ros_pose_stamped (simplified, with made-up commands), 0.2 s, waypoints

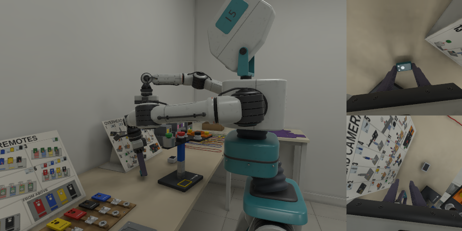R 601 -130 237, 0 1 -100, -96 -27 0, 37. L 530 30 36, -16 -14 -98, 64 -77 0, 53. Base. Camera 13 863 429, 39 -91 -12, -92 -39 0
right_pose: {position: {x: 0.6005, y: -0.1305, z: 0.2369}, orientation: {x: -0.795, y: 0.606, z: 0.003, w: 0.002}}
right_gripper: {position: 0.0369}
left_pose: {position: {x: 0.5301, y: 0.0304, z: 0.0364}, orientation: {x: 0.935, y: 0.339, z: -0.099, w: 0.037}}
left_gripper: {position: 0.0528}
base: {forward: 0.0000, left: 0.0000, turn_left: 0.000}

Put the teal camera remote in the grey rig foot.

right_pose: {position: {x: 0.6005, y: -0.1307, z: 0.2367}, orientation: {x: -0.795, y: 0.606, z: 0.003, w: 0.003}}
left_pose: {position: {x: 0.5301, y: 0.0304, z: 0.0784}, orientation: {x: 0.935, y: 0.338, z: -0.099, w: 0.036}}
left_gripper: {position: 0.0433}
base: {forward: -0.0001, left: 0.0000, turn_left: 0.000}
